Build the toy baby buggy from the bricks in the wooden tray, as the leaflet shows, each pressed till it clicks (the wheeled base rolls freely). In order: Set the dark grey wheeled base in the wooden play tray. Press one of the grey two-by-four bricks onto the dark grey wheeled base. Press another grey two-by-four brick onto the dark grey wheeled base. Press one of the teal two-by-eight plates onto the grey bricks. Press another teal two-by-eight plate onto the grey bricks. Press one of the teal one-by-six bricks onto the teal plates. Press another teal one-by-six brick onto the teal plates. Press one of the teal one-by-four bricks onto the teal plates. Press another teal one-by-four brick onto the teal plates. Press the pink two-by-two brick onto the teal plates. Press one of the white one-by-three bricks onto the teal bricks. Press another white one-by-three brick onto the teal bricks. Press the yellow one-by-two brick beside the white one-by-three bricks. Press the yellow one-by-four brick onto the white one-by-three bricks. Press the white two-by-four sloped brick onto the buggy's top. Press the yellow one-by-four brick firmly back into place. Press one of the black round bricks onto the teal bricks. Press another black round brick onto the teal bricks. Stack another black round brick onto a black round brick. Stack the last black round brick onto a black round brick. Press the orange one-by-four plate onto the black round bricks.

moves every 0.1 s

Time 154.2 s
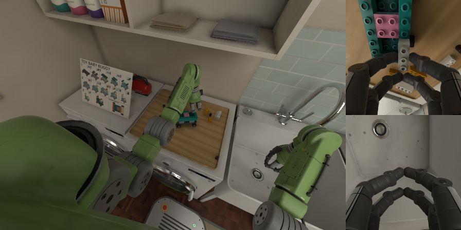C551 R617651296500600500450500413000t518495646i518508646m482506646r482493646e572611238 L534641377521598500491502600014t518515646i518485646m482493646r482507646e489600309

Lt500502500i500498500m500498500r500502500
Lt500507500i500493500m500490500r500510500
Lt500509500m500488500r500511500
Lt500505501i500497500r500510501
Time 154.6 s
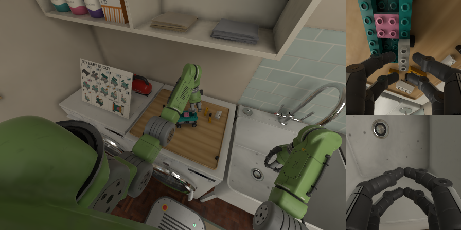C551 R617651296500600500450500413000t518495646i518508646m482506646r482493646e572611238 L534641377522598500491502600027t518522646i518479646m482484646r482516646e489600308

Lt500500501m500494501
L500495498t500499500i500499500m500496500r500504500
L499484497m500497500r500503500
L495477488
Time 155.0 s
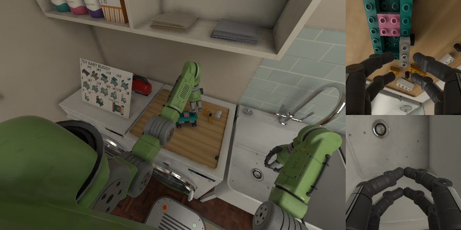C551 R617651296500600500450500413000t518495646i518508646m482506646r482493646e572611237 L533637376522598500491502600027t518522646i518479646m482479646r482521646e489599308

L488480472
L484490461
Re496499502 L484498463e480505473
L489503473
